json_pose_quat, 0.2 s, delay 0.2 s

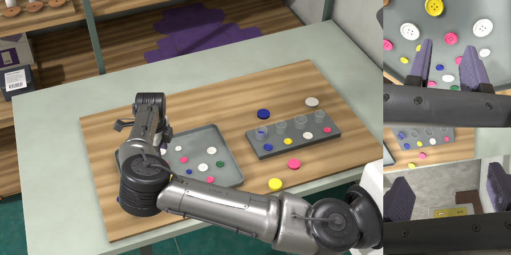R 581 -75 1285, 0 0 -100, 0 -100 0, 94. L 543 460 906, 0 0 -100, 80 -60 0, 37. Base. Camera -402 622 1949, 68 -19 -71, -32 -95 -5
{"right": {"position": [0.581, -0.075, 1.285], "rotation": [0.000, -1.000, 0.000, 0.000], "gripper": 0.094}, "left": {"position": [0.543, 0.460, 0.906], "rotation": [0.002, 0.894, 0.448, 0.000], "gripper": 0.037}, "base": [0.000, 0.000, 0.000]}

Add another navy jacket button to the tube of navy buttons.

{"left": {"position": [0.546, 0.536, 0.885], "rotation": [-0.001, 0.849, 0.528, 0.000]}}
